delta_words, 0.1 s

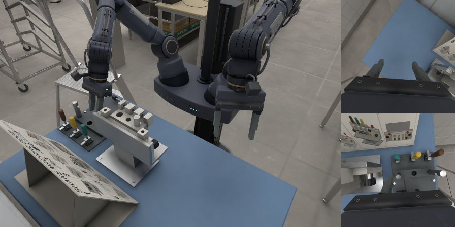R -287 581 686, -20 94 -27, -80 0 60, 29. L 168 443 431, -4 94 -34, -99 0 12, 80. Base. Camera 710, 0 66 75, 100 0 0

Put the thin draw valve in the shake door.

R down 16 tipaway 0 L right 0 B500500500
